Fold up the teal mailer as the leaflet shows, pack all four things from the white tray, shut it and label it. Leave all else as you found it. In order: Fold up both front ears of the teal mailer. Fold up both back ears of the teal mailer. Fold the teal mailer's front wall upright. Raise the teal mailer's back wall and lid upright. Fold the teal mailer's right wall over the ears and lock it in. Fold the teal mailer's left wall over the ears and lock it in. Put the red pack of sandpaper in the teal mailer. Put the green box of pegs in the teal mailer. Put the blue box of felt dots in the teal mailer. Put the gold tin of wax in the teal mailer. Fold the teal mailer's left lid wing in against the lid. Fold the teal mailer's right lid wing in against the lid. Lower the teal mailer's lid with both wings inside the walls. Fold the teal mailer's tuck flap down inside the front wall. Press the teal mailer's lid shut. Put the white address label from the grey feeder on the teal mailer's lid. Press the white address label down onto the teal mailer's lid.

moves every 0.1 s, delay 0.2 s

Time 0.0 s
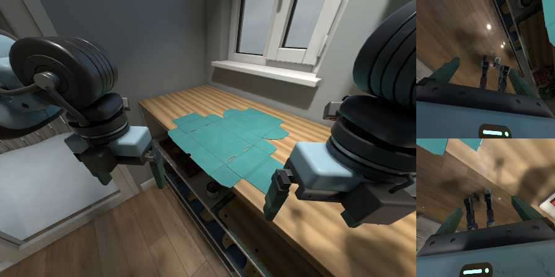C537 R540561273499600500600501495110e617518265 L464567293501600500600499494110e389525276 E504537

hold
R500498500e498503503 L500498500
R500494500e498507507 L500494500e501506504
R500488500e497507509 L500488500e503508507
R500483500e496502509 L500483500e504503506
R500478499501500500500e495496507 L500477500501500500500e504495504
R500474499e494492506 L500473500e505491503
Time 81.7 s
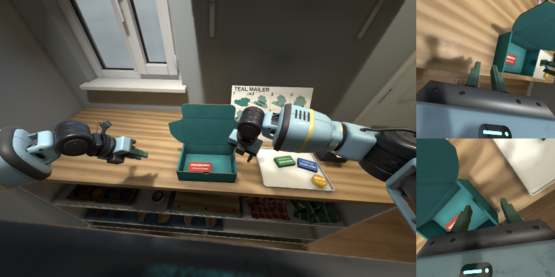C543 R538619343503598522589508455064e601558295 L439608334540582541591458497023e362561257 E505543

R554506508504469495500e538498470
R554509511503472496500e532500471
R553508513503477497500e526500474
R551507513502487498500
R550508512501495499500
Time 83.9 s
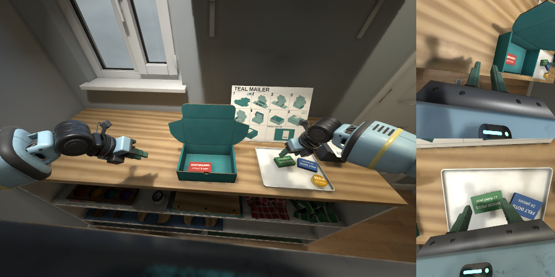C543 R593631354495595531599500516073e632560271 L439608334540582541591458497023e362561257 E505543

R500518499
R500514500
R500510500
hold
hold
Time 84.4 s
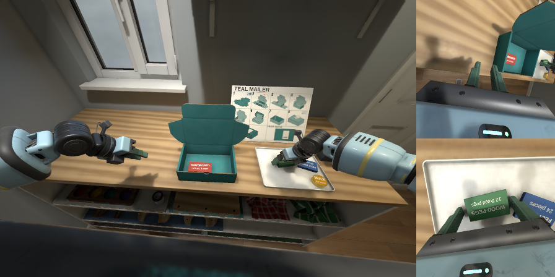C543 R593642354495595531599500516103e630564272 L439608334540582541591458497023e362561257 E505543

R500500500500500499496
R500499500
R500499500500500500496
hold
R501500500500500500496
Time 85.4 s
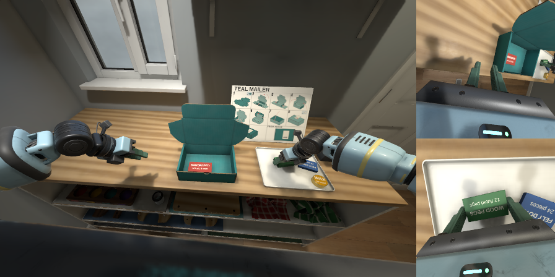C543 R593642354495595531599500516087e630565272 L439608334540582541591458497023e362561257 E505543

R500500500500500500496
R500496500
R499479499500501500496
R496461498500501500505
R484458493
R471467488e501484502
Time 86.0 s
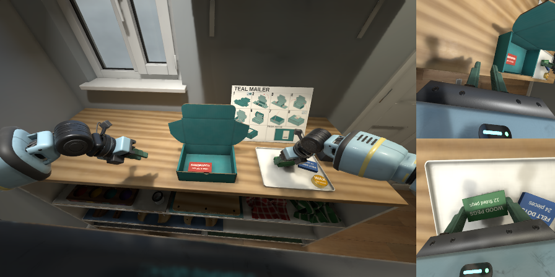C543 R593638354495595531599500516083e630563271 L439608334540582541591458497023e362561257 E505543

R460477484
R454484481
R447488483
R443490488
R441494498e470498531
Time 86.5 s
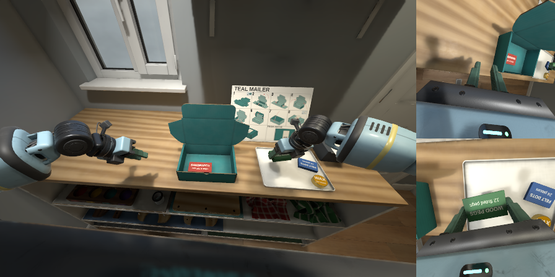C543 R577622347496595531599500515083e630557272 L439608334540582541591458497023e362561257 E505543

R440497507e462498535
R440499511500502500500e456501535
R439501511500504500500e451504533
R440500511500505500500e448503529
R439500512500506500500e445503526
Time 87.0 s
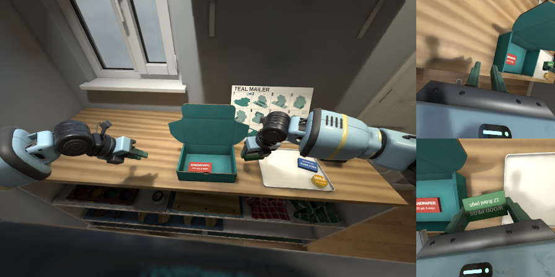C543 R545619346496595531599500514083e613556289 L439608334539582541591458497023e362561257 E505543

R440500512501506500500e443503522
R441500511501506500500e442503517
R443498511501505500500e442501512
R447502511501505500500e443503507
R457513512501504501500e450509501
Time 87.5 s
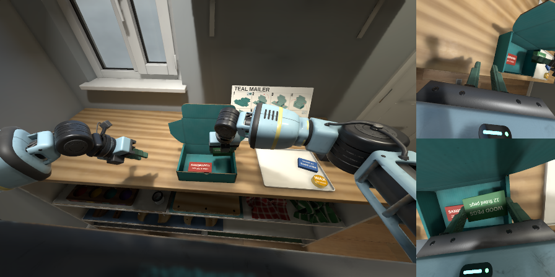C543 R512619351500595531600500503083e582558301 L439608334539582541591458497023e362561257 E505543

R468525513501503501500e458515497
R485538514e470520495
R497545512e481524495
R503533508e491518496
R503520503e496512498
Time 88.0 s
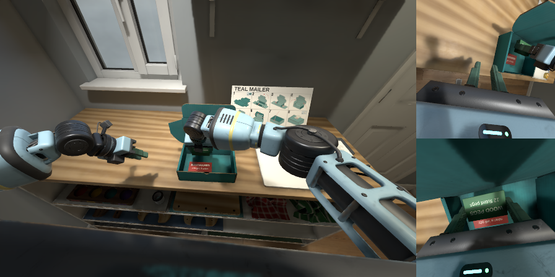C543 R491630357501595531600500496083e557564302 L439608334540582541591458497023e362561257 E505543

R501513501e497507498
R500513500e497507499
R500507500
hold
hold
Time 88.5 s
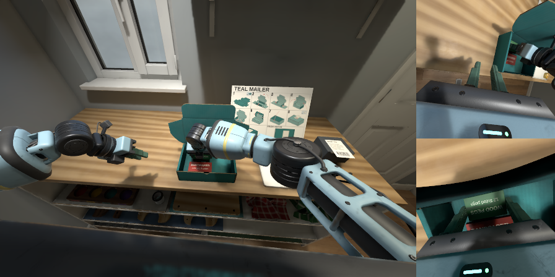C543 R491641360501595532600501496083e553570300 L439608334540582541591458497023e362561257 E505543

R501505499499500499510
hold
R501503500
hold
hold
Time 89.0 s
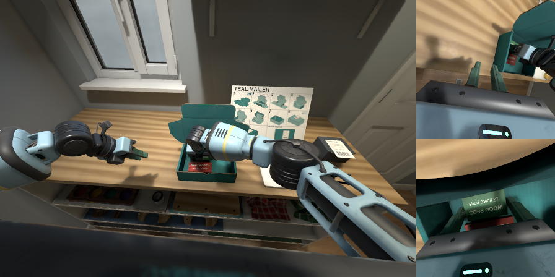C543 R491642359501595531600500496093e553571300 L439608334540582541591458497023e362561257 E505543

hold
hold
R499479495
R499458489
R503450486499497500500
R509455485497494499500e524474506
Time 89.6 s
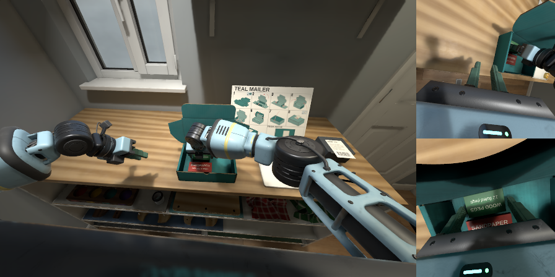C543 R491636357501595531600500496093e555569300 L439608334540582541591458497023e362561257 E505543

R526469486496488498500e537479503
R544484487495483497500e552487499
R557495487495481497500e559493494
R562500486494480497500e561496489
R563500487494479497500e558496484
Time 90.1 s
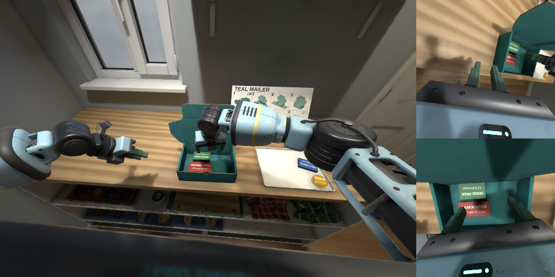C543 R505619351499596527599497517093e573558303 L439608334540582541591458497023e362561257 E505543

R562501487494479497500e554496481
R562500487494479497500
R562501487494479497500
R563501492494479497500
R562503497494479496500
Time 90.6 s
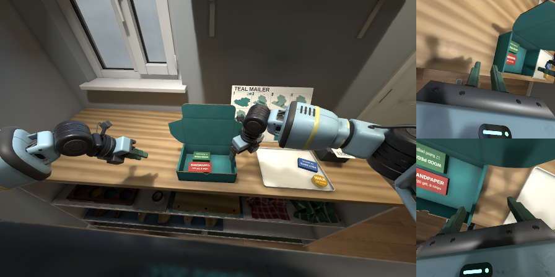C543 R539619344495599516584495554093e604556294 L439608334540582541591458497023e362561257 E505543

R562505501494479496500e526496480
R563506504494478497500e522496482
R562506506495479497500e517499485
R562507506495480496500e513501487
R560506505497485497500e511501488
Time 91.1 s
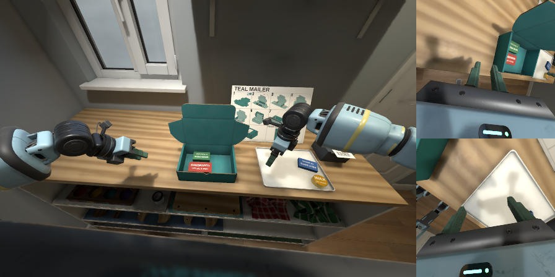C543 R573621345497600505556498583093e621555282 L439608334540582541591458497023e362561257 E505543

R556505505498490498500e510501489
R554505505e509501490
R552506504e507502492
R551504505
R547504505
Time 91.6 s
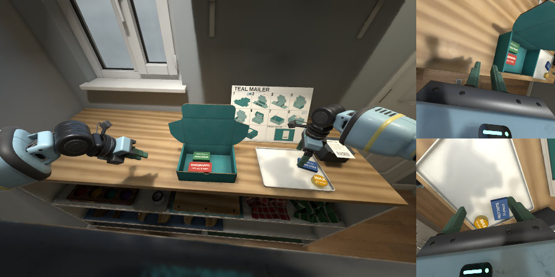C543 R604624348500600500539500592093e627555276 L439608334540582541591458497023e362561257 E505543

R529504502
R510500501
hold
hold
hold
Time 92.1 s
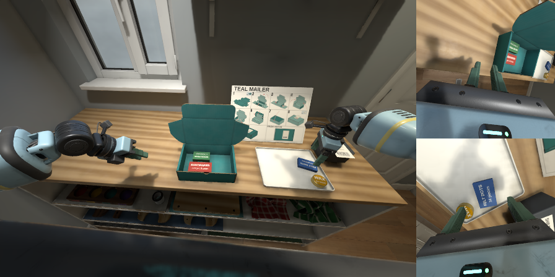C543 R620626350500600500539500592093e629557274 L439608334540582541591458497023e362561257 E505543

hold
R499520501500500500496
R499538501
R500537500500500500496
R500522501
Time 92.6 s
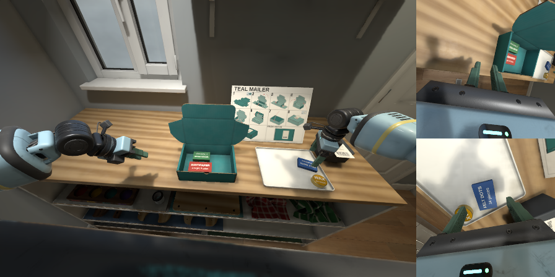C543 R620632350500600500539500592089e628558275 L439608334540582541591458497023e362561258 E505543

R500516500500501500496
R500516499
R500510500500500500496
hold
R500500500
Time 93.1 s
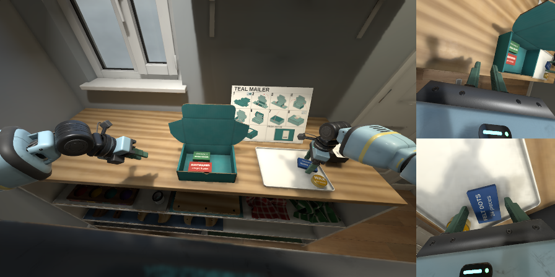C543 R620643350500600500540500592077e626565277 L439608334540582541591458497023e362561257 E505543

hold
R500500500500500500496
hold
R500500500500500500496
hold
R500500500500500500496
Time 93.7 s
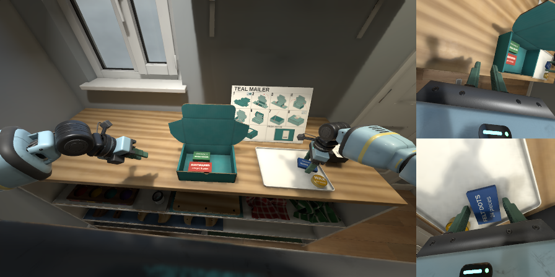C543 R620644350500600500540500592073e625565277 L439608334540582541591458497023e362561257 E505543

Re501496501
R500500500500500500496
hold
R500500500500500500496
hold
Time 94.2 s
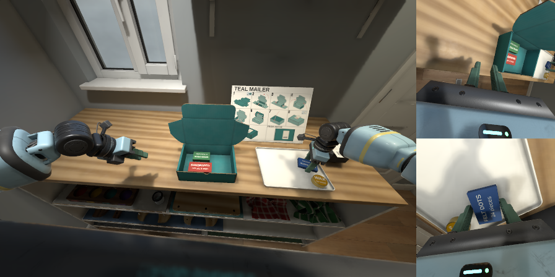C543 R620643350500600500540500592061e626564277 L439608334540582541591458497023e362561257 E505543

R500501500500500500496
R500500500
R500500500500500500496
hold
R500500500500500500496
R500500500500500500505
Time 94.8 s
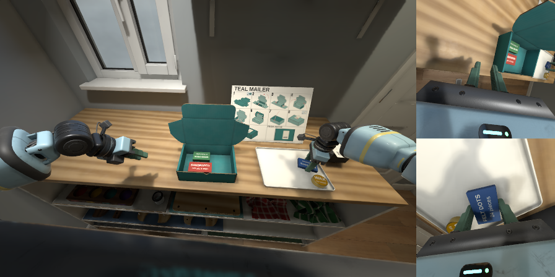C543 R620643350500600500540500592053e626564276 L439608334540582541591458497023e362561257 E505543

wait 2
R499478500
R494458500
R480456501
R464470501
R451480503e492490510
R444486504e487492514
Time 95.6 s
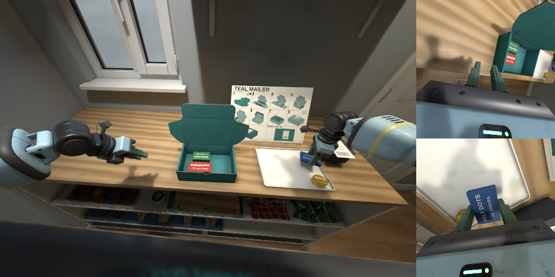C543 R616630350500600500540500592053e628558275 L439608334540582541591458497023e362561257 E505543

R440489504e483494517
R438490501e481496518
R442490492500502500500e487496513
R448491482500507501500e493496507
R451496476500518501500e494498506
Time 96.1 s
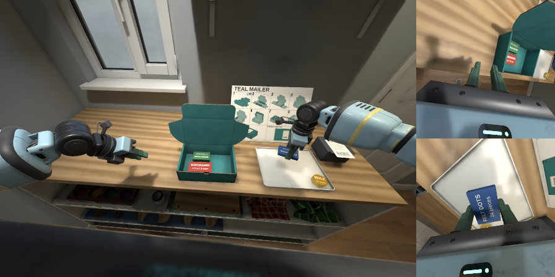C543 R586622351501600500540500592053e621555283 L439608334540582541591458497023e362561257 E505543

R451497478500528501500e489499509
R447501485500533500500e480502515
R443501493500534500500e470503521
R441502498500535501500e464503523
R441502500500535501500
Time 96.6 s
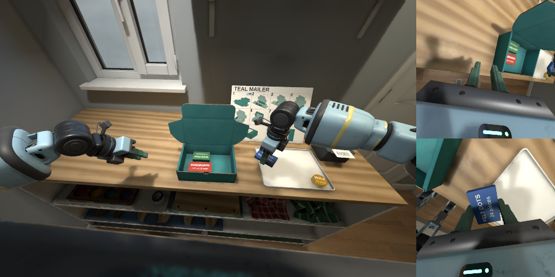C543 R558619340500600500570499571053e614554288 L439608334539582541591458497023e362561257 E505543

R443502501500534500500
R444504502501533500500
R451513502501527500500
R460525502501520501500e464513509
R478539501501511501500
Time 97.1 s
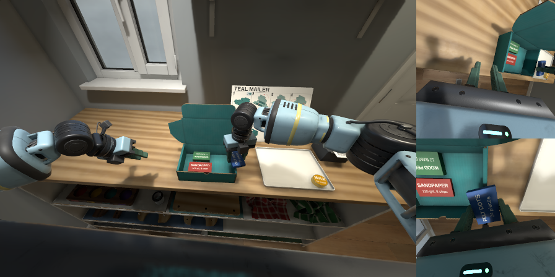C543 R527621339501600500599499515053e592556299 L439608334539582541591458497023e362561257 E505543

R493545501
R501537500500500500500
R502520501
R500512500
R500512500
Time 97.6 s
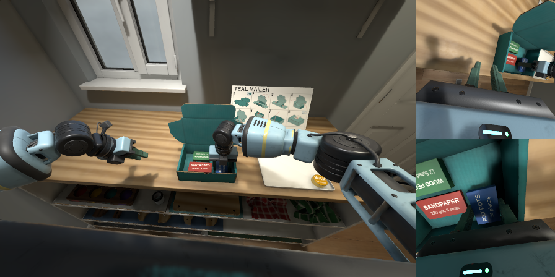C543 R516639340500600500600500496053e580567300 L439608334539582541591458497023e362561257 E505543

R500508500
hold
hold
R501502500500500500510
R501502500500500500509
